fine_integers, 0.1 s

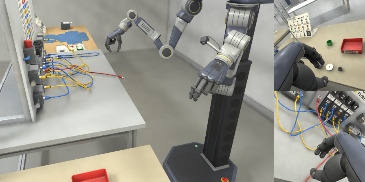R 526 -332 1048, 4 4 -100, 98 -19 3, 31, tips 15 24 124, 23 70 126, 6 71 125, -10 41 66, -22 39 60. L 411 453 1103, 32 -8 -94, -78 -60 -21, 27, tips 15 -26 124, 23 -68 125, 6 -68 126, -10 -41 66, -22 -39 60. Base. Camera 842 1095 1492, -28 -85 -45, -95 31 1
52565,-33222,104809,-24131,-20022,-853,3141,1530,2372,12439,2347,6973,12564,646,7052,12529,-1000,4054,6588,-2160,3935,5957,41123,45304,110266,-26987,13759,-5019,2718,1517,-2565,12448,2346,-6772,12540,650,-6794,12570,-1008,-4059,6626,-2155,-3873,5952,0,0,0

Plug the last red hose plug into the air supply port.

51500,-33792,103458,-22709,-22092,-639,3183,1546,2346,12436,2345,6994,12563,643,7088,12527,-1001,4058,6579,-2111,3950,5877,41151,45299,110247,-26997,13762,-4993,2718,1517,-2565,12448,2346,-6772,12539,650,-6794,12570,-1008,-4059,6626,-2155,-3873,5952,-6,5,2
